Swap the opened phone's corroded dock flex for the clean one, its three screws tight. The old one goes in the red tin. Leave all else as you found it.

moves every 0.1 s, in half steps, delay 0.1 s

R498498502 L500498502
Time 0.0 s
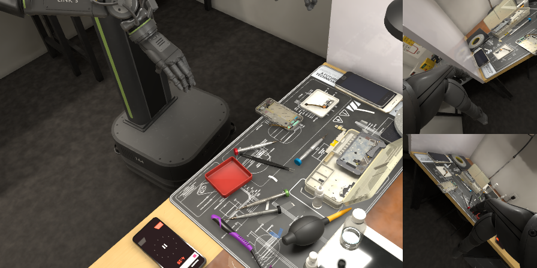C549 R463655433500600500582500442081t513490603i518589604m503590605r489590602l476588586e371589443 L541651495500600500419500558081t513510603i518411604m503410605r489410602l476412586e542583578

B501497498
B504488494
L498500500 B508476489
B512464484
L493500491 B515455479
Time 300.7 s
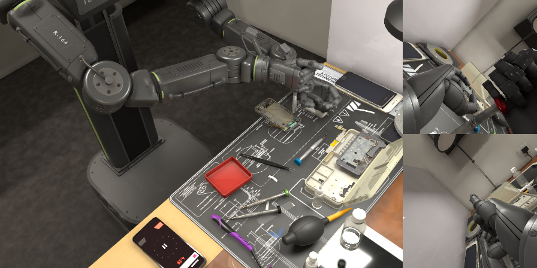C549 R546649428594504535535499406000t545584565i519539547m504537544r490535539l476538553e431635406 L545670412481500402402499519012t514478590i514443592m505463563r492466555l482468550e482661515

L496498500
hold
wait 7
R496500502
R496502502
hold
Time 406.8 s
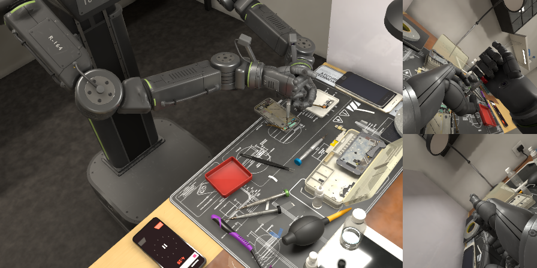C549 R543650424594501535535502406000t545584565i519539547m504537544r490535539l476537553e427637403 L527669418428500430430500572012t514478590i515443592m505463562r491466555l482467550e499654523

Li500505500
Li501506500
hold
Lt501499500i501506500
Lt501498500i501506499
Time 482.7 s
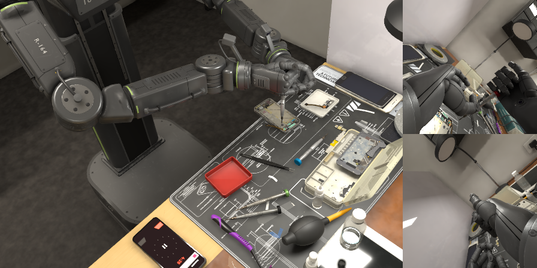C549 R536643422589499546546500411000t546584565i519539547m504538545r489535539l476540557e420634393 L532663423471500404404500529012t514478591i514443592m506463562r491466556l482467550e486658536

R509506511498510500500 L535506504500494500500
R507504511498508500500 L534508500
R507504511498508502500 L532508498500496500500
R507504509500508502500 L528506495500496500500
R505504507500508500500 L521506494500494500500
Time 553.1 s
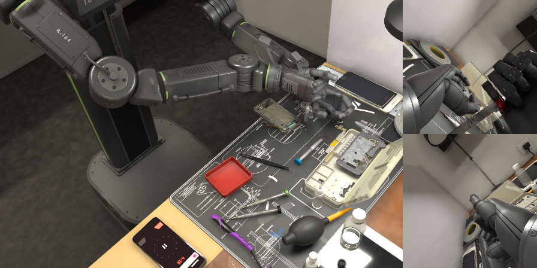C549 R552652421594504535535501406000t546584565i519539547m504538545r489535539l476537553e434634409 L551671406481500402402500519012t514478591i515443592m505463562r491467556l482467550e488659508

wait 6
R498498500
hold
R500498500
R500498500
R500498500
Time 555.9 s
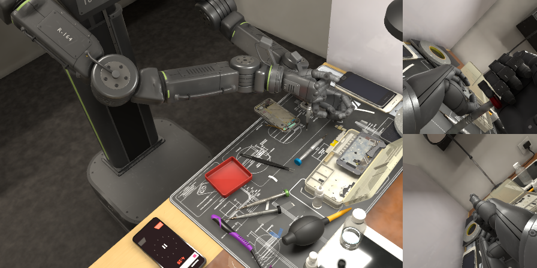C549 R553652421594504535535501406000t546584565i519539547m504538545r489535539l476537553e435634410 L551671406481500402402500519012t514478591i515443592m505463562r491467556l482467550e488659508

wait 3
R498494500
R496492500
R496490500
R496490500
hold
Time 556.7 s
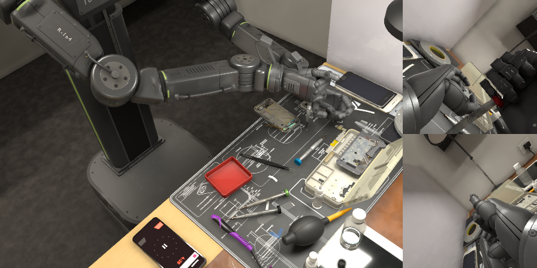C549 R553651421594504535535501406000t546584565i519539547m504538545r489535539l476537553e435634410 L551671406481500402402500519012t514478591i515443592m505463562r491467556l482467550e488659508

hold
R496496500
hold
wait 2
R489490505e499494490 L493496507
R479482512e490496481 L485494514e502502520
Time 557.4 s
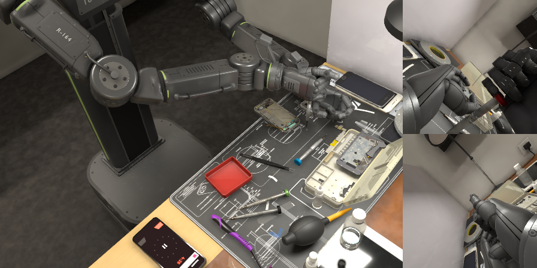C549 R553651421594504535535501406000t546584565i519539547m504538545r489535539l476537553e435634409 L551671406481500402402500519012t514478591i515443592m505463562r491467556l482467550e488659508

R466482520 L472490521
R459488527 L463490526
R461496525 L461494527
R466502520 L466496522
R477506513 L477496513
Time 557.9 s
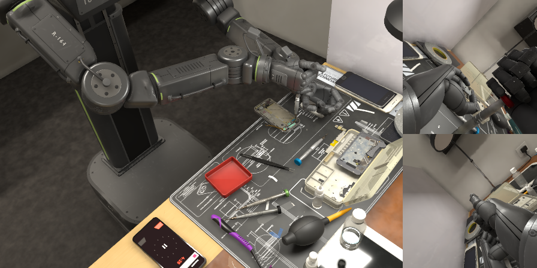C549 R546649425594505534534501406000t546584565i519539547m504538545r489535539l476537553e431635405 L545670410482500402402500518012t514478591i515443592m505463562r491467556l482467550e486660515

R485508508 L485498508
hold
hold
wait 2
R498500500
hold
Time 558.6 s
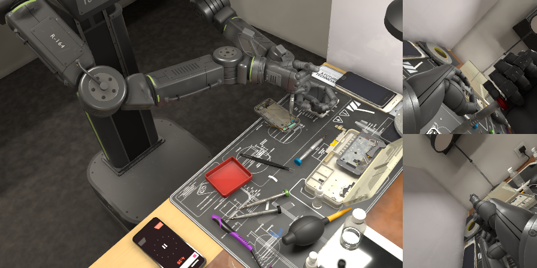C549 R544650427594504535535501406000t546584565i519539547m504538545r489535539l476537553e429637405 L543670412481500402402500519012t514478591i515443592m505463562r491467556l482467550e484661518

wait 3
R496500500
R496502500
R496504500
R496504500
hold
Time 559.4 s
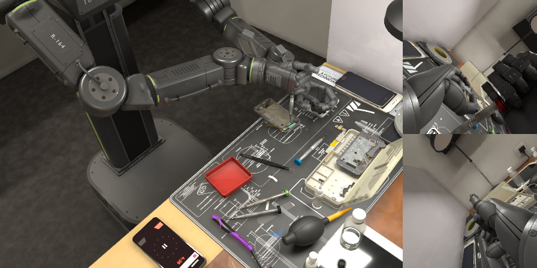C549 R544651427594504535535501406000t546584565i519539547m504538545r489535539l476537553e429637405 L543670412481500402402500519012t514478591i515443592m505463562r491467556l482467550e484661518

hold
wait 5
R498498498
R500498496
hold
hold
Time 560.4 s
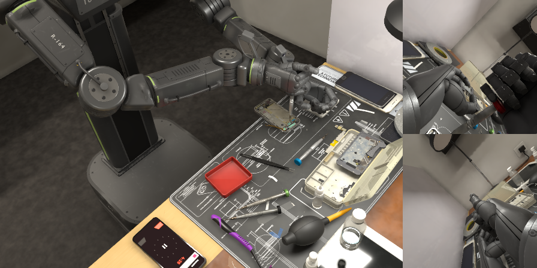C549 R544651427594504535535501406000t546584565i519539547m504538545r489535539l476537553e429637405 L543670412481500402402500519012t514478591i515443592m505463562r491467556l482467550e484661518

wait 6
R496500500
R496500502
hold
R496498502
hold
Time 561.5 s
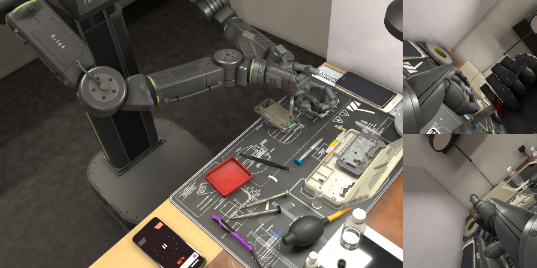C549 R544651427594504535535501406000t546584565i519539547m504538545r489535539l476537553e429637405 L543670412481500402402500519012t514478591i515443592m505463562r491467556l482467550e484661518

hold
hold
hold
hold
hold
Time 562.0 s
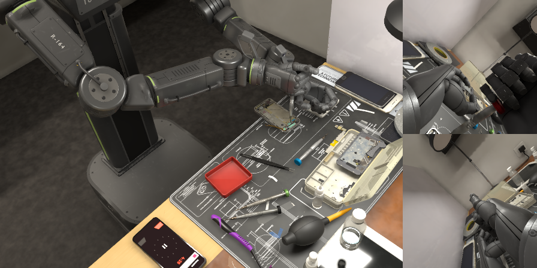C549 R544651427594504535535501406000t546584565i519539547m504538545r489535539l476537553e428637405 L543670412481500402402500519012t514478591i515443592m505463562r491467556l482467550e484661518

hold
hold
R498496500
hold
R500496498
hold
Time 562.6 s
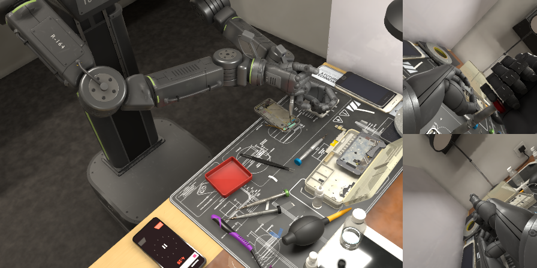C549 R544651427594504535535501406000t546584565i519539547m504538545r489535539l476537553e428637405 L543670412481500402402500519012t514478591i515443592m505463562r491467556l482467550e484661518

hold
hold
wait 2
R496498502
hold
hold
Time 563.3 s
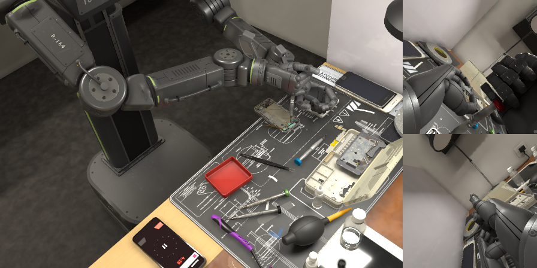C549 R544651427594504535535501406000t546584565i519539547m504538545r489535539l476537553e429637405 L543670412481500402402500519012t514478591i515443592m505463562r491467556l482467550e484661518

R496498502
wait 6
R496498498
hold
R494498501
hold
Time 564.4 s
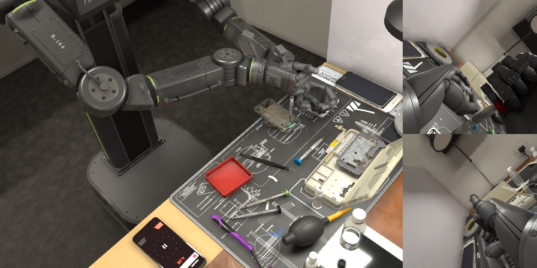C549 R544651427594504535535501406000t546584565i519539547m504538545r489535539l476537553e428637405 L543670412481500402402500519012t514478591i515443592m505463562r491467556l482467550e484661518

R496500502
R496500502
hold
hold
hold
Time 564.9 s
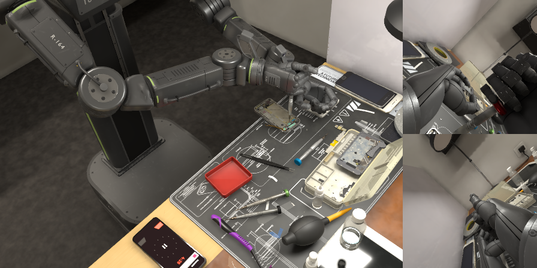C549 R544651427594504535535501406000t546584565i519539547m504538545r489535539l476537553e428638405 L543670412481500402402500519012t514478591i515443592m505463562r491467556l482467550e484661518

hold
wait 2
R496496500
R498492500
R500492498
R504496496
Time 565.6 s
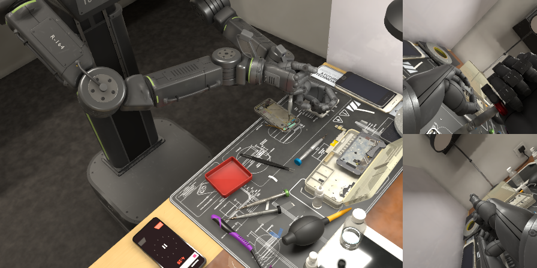C549 R544651427594504535535501406000t546584565i519539547m504538545r489535539l476537553e428638405 L543670412481500402402500519012t514478591i515443592m505463562r491467556l482467550e484661518

R504500496
hold
R498502498
hold
hold
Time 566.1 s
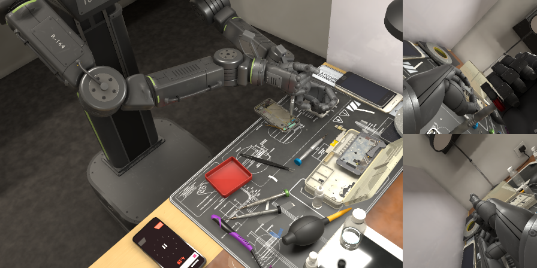C549 R544651426594504535535501406000t546584565i519539547m504538545r489535539l476537553e429637405 L543670412481500402402500519012t514478591i515443592m505463562r491467556l482467550e484661518

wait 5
R496498502
hold
hold
R496498502
hold
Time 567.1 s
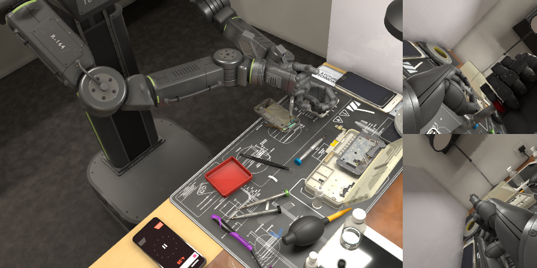C549 R544651427594504535535501406000t546584565i519539547m504538545r489535539l476537553e428638406 L543670412481500402402500519012t514478591i515443592m505463562r491467556l482467550e484661518

hold
hold
hold
hold
hold
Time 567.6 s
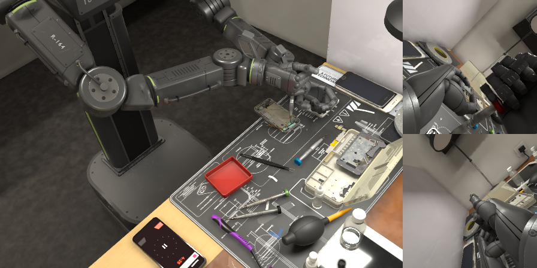C549 R544651427594504535535501406000t546584565i519539547m504538545r489535539l476537553e428638406 L543670412481500402402500519012t514478591i515443592m505463562r491467556l482467550e484661518

hold
hold
R500498498
R500492498
R498484500
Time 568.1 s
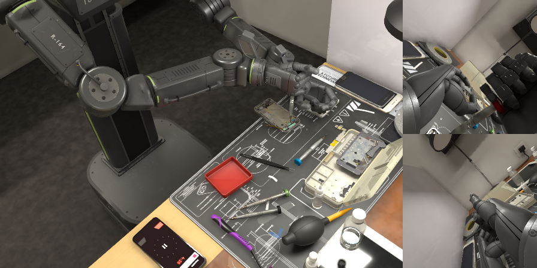C549 R544651427594504535535501406000t546584565i519539547m504538545r489535539l476537553e428638406 L543670412481500402402500519012t514478591i515443592m505463562r491467556l482467550e484661518

R498484500e505490491
hold
hold
hold
hold
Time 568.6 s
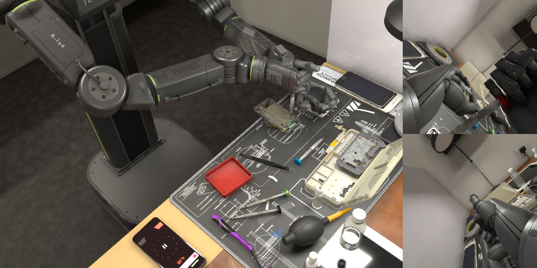C549 R545649427594504535535501406000t546584565i519539547m504538545r489535539l476537553e429636404 L543670412481500402402500519012t514478591i515443592m505463562r491467556l482467550e484661518

R494470497 L498494500t500495500i500505500
R487444491 L498488500t500495498i500505498m500500499r500500499l501500499
R467430474 L496484498t500498500i500502500m500500501l501500500
R442436454 L496482498t500500499i500502499m500499500
R420456437e429480424 L494478497t501494497i502508497m500500498r500499498l500500499
R407472428e415482423 L494476497t500499500i500501500m500499500r500500501l500501500
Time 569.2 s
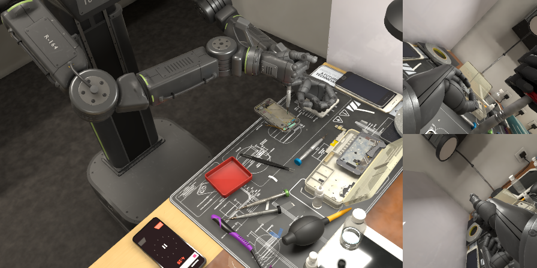C549 R540640423594505534534501406000t546584565i519539547m504538545r489535539l476537553e425634397 L543668412481500402402500519007t514475590i515447591m505464562r491467555l482467550e486660519

R403484425 L494474497t501496499i501504499m500500499r500500499l500500499
R401490423 L494474497t500502502i499496502m500500501r500500501l500500501
R401494423 L494476497
R401496423 L491478495
R401496423 L491480495m500500501
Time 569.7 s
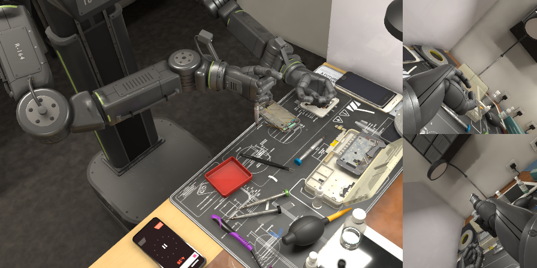C549 R520636407594505534534501406000t546584565i519539547m504538545r489535539l476537553e405630383 L542663411482500402402500518004t515472590i515449591m505463562r491466555l482467550e489659522

R399496423e387468465 L493480495
R399498423 L494482497
R399498423 L494484497
R401498423 L494486497
R401498425 L494488497
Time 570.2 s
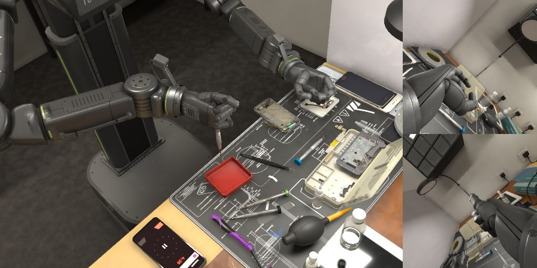C549 R497635388594504534534501406000t546584565i519539547m504538545r489535539l476537553e376623375 L540659409481500402402500519005t515473590i515448591m505463563r491466555l482467550e493657523

R401498425 L496488498
R403500427 L496488498
R414498435 L496490498
R427498446 L496492498
R447498460 L496492498
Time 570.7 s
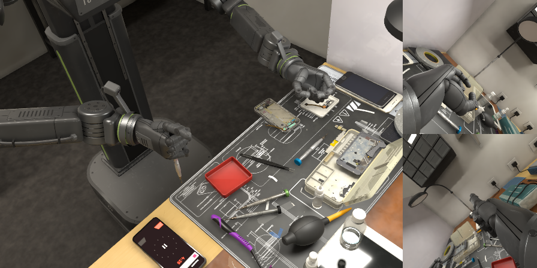C549 R477635373594504535535501406000t546584565i519539547m504538545r489535539l476537553e356616377 L539657408481500402402500519005t515473590i515448591m505463563r491466555l482467550e494656524

R461500472 L496492498
R478500484
hold
hold
hold
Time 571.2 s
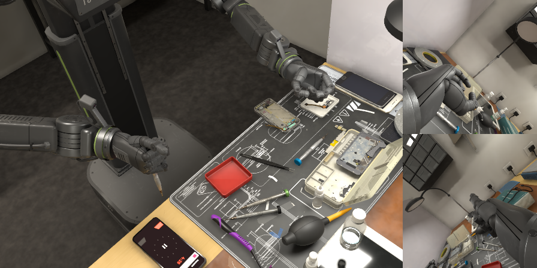C549 R471635368594504535535501406000t546584565i519539547m504538545r489535539l476537553e351614378 L539656408481500402402500519005t515473590i515448591m505463563r491466555l482467550e495656524

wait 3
R500498504 L500500504
hold
hold
L500498502
hold
hold
L498496500500502496500
L487486491500510486500
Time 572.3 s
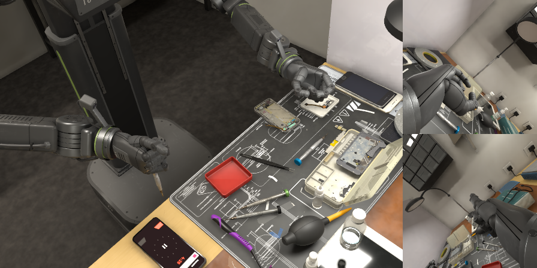C549 R471635368594504535535501406000t546584565i519539547m504538545r489535539l476537553e351614378 L539656408481500402402500519005t515473590i515448591m505463563r491466555l482467550e495656524

L463470474502526466500
L433456459505544439500
L404454451508564413500
L380470453516582390500e548472460
L374502470526594372500e555464455
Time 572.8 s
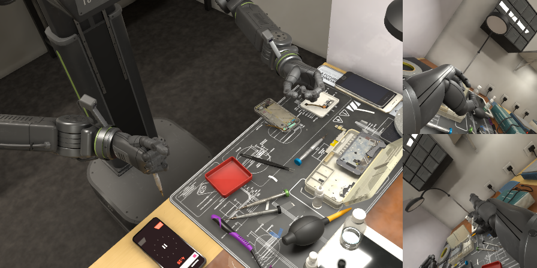C549 R471635368594504535535501406000t546584565i519539547m504538545r489535539l476537553e351614378 L529650402462511408412528539005t515473590i515448591m505463563r491466555l482467550e499654521

L389544497539600363500e559456455
L427578527551600361500e561448455
L476596553559592368500e559444457
L524594572565580380500e554446462
L557576580565564398500e546450466
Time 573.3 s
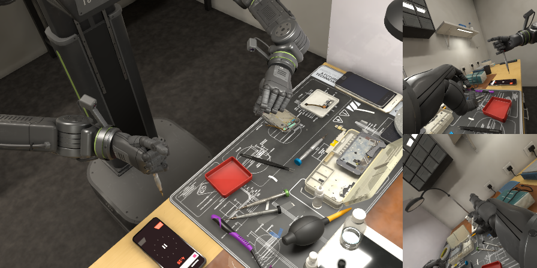C549 R471635368594504535535501406000t546584565i519539547m504538545r489535539l476537553e351614378 L508662402455578456506552585005t515473590i515447591m505463563r491466555l482467550e511645512

L569550573557548421500e537458472
R500498502 L559526556542532445500e526468479
L536512534527518469500e515480486
hold
L505500507
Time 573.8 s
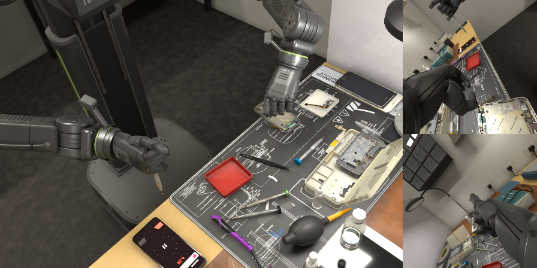C549 R471635368594504535535501406000t546584565i519539547m504538545r489535539l476537553e351614378 L521674417498600498552503585005t515473590i515447591m505463563r491466555l482467550e518637508

hold
hold
L500502502
L500518502e502498502
L500532502498500498500e502496504
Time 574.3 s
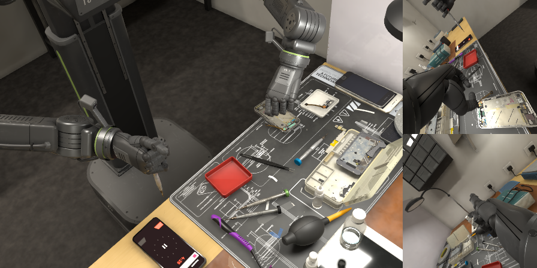C549 R471635368594504535535501406000t546584565i519539547m504538545r489535539l476537553e351614378 L521674418500600500553500585005t515473590i515447591m505463563r491466555l482467550e518637507

L500530502e502496504
hold
hold
hold
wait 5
L498520500
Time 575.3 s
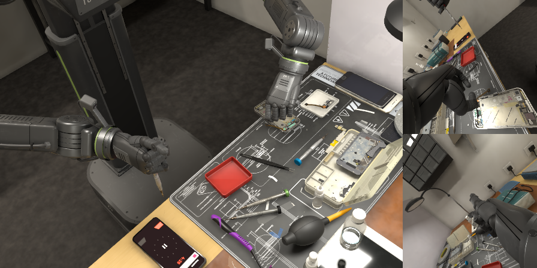C549 R471635368594504535535501406000t546584565i519539547m504538545r489535539l476537553e351614378 L521679418500600500553500585005t515473590i515447591m505463563r491466555l482467550e518636508

L498542500500502500500
L498552500
L498546500
L498534502
L498524502
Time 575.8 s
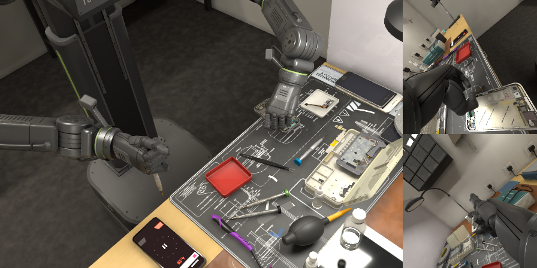C549 R471635368594504535535501406000t546584565i519539547m504538545r489535539l476537553e351614378 L521687417500600500554500584005t515473590i515447591m505463563r491466555l482467550e516638507

L498514502
L500506502
hold
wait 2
Lt500495500i500504500
hold
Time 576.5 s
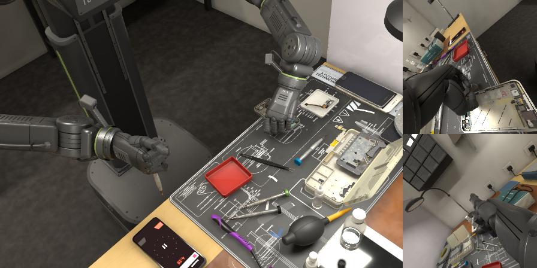C549 R471635368594504535535501406000t546584565i519539547m504538545r489535539l476537553e351614378 L521690417500600500554500584005t515473590i515447591m505463563r491466555l482467550e515639506

Li501505500
Lt500497500i501505500
hold
Lt500498500i500505500
Lt500497500i500504500
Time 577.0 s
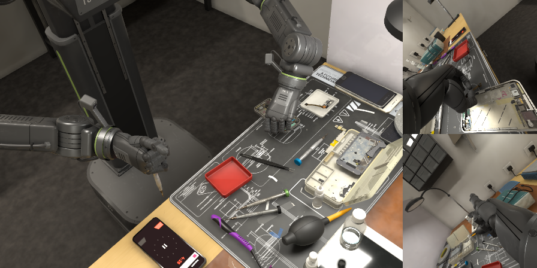C549 R471635368594504535535501406000t546584565i519539547m504538545r489535539l476537553e351614378 L521689417500600500554500584000t515468590i516454592m505463563r491466555l482467550e515639506

Lt500496500
Lt500500499i500501499
Lt500498498i500503498m500500498r500500498l500500498
Lt500499498m500500497
Lt500497498r500500497
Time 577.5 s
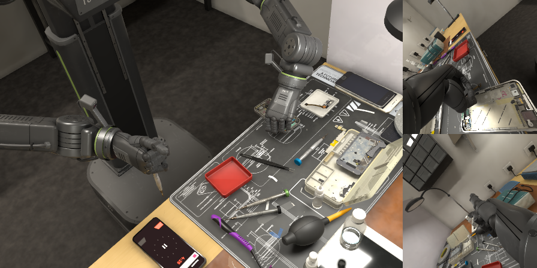C549 R471635368594504535535501406000t546584565i519539547m504538545r489535539l476537553e351614378 L521689417500600500554500584000t515467591i516456592m505463562r491466555l482467550e515639506

Lt500497499m500500497l501500498
hold
hold
L498498502i501503498m500500499r500499499l500499499
L498496502
